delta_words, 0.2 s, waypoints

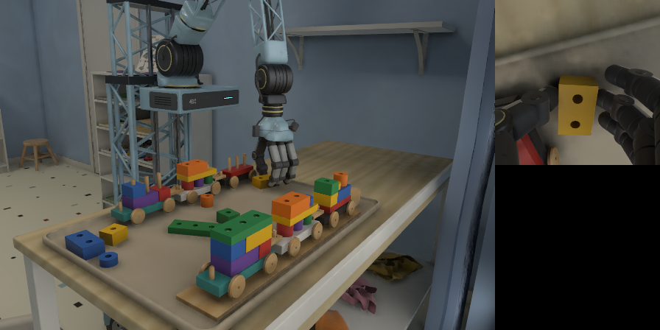R 74 320 1075, 0 100 -1, 58 -1 -82, 36, tips 0 -31 176, 30 38 178, 0 28 180, -30 38 178. Base. Camera 357, 1 26 97, 100 -2 0

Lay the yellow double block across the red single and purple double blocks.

R up 10 tipaway 0 close 15t500512496i500500500m500483495r500500500 B500500500
